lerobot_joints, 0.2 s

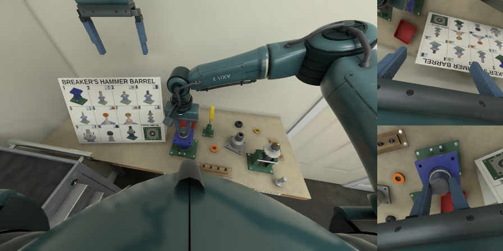R joints 101 8 -110 92 -80 71 -90, 423 23 146, 1 -1 -100, 17 99 -1, 31. L joints 130 30 -113 77 -57 97 -138, 499 185 407, 0 0 -100, 0 100 0, 110. Torso joints 401. Base. Head 0 50. Camera 106 0 544, 64 0 -77, 0 -100 0
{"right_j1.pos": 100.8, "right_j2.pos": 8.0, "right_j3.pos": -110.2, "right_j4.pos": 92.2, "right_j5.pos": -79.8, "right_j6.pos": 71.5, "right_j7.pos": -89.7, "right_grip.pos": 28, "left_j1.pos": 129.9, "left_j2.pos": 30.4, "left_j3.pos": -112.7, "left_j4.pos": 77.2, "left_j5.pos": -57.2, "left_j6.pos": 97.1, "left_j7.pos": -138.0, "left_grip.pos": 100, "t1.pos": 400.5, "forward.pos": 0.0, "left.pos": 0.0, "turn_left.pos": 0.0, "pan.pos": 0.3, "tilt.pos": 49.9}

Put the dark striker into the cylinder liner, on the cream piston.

{"right_j1.pos": 99.4, "right_j2.pos": 7.6, "right_j3.pos": -111.2, "right_j4.pos": 91.7, "right_j5.pos": -81.0, "right_j6.pos": 70.5, "right_j7.pos": -89.6, "right_grip.pos": 0, "left_j1.pos": 129.9, "left_j2.pos": 30.5, "left_j3.pos": -112.7, "left_j4.pos": 77.3, "left_j5.pos": -57.2, "left_j6.pos": 97.1, "left_j7.pos": -137.9, "left_grip.pos": 100, "t1.pos": 400.6, "forward.pos": 0.0, "left.pos": 0.0, "turn_left.pos": 0.0, "pan.pos": 0.2, "tilt.pos": 49.8}
